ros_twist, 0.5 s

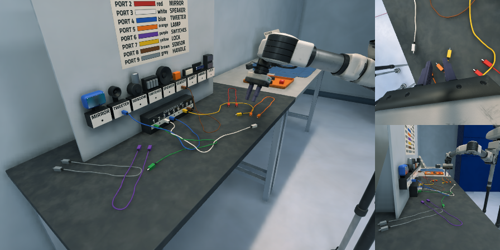R 694 -12 97, 9 47 -88, 98 -18 0, 27. Base. Camera 285 956 497, 57 -67 -47, -77 -63 -4

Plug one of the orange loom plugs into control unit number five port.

twist: {linear: {x: -0.013, y: -0.035, z: -0.040}, angular: {x: 0.00, y: 0.01, z: 0.14}}
gripper: {position: 0.027}
cmd_vel: {linear: {x: 0.000, y: 0.000}, angular: {z: 0.000}}
